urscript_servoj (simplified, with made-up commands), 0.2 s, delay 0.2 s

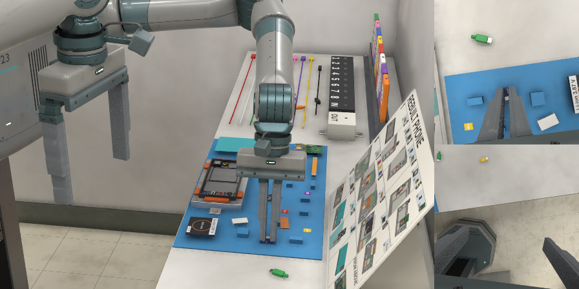R joints 120 54 -93 106 -66 106 -125, 523 -324 314, 0 0 -100, 0 -100 0, 128. L joints 98 25 -111 95 97 -60 -6, 639 55 16, 5 -19 -98, -96 -28 0, 8. Torso joints 620. Base. Camera 1047 -1011 768, -39 81 -44, 90 43 -1
right: servoj([2.1014, 0.9462, -1.6188, 1.8552, -1.1590, 1.8449, -2.1819])
right: rq_move(0)
left: servoj([1.7091, 0.4303, -1.9447, 1.6565, 1.6967, -1.0442, -0.1066])
left: rq_move(238)
set_torso([0.620])
set_base([0.000, 0.000, 0.0000])

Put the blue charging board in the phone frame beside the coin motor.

right: servoj([2.1021, 0.9462, -1.6185, 1.8570, -1.1583, 1.8449, -2.1802])
left: servoj([1.7881, 0.5968, -1.9537, 1.8663, 1.6860, -1.0687, -0.0683])
left: rq_move(239)
set_base([0.000, 0.000, -0.0002])
